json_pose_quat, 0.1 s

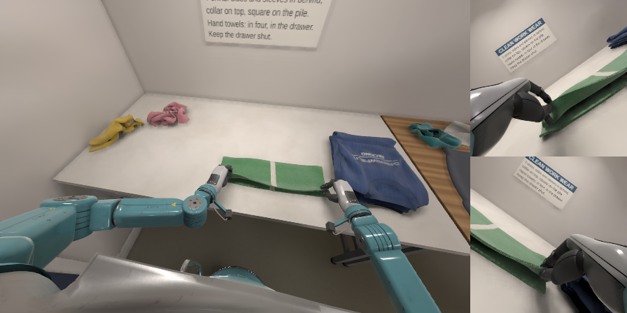R 478 -272 856, 54 16 -83, 84 -1 54, 0, tips 15 39 125, 21 50 125, 3 49 127. L 463 101 859, 53 -18 -83, -84 1 -54, 0, tips 16 -59 118, 22 -68 125, 5 -37 120. Base. Head 10 50. Camera 132 13 1394, 63 11 -77, 18 -98 0
{"right": {"position": [0.478, -0.272, 0.856], "rotation": [0.142, 0.663, 0.688, 0.256], "gripper": 0.000, "thumb": [0.015, 0.039, 0.125], "index": [0.021, 0.050, 0.125], "middle": [0.003, 0.049, 0.127]}, "left": {"position": [0.463, 0.101, 0.859], "rotation": [0.139, -0.655, 0.696, -0.260], "gripper": 0.000, "thumb": [0.016, -0.059, 0.118], "index": [0.022, -0.068, 0.125], "middle": [0.005, -0.037, 0.120]}, "base": [0.000, 0.000, 0.000], "head": [0.176, 0.873]}

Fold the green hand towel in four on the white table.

{"right": {"thumb": [0.020, 0.076, 0.104], "index": [0.018, 0.024, 0.112], "middle": [0.006, 0.034, 0.118]}, "left": {"position": [0.468, 0.101, 0.871], "thumb": [0.020, -0.076, 0.107], "index": [0.021, -0.049, 0.118], "middle": [0.006, -0.035, 0.119]}}
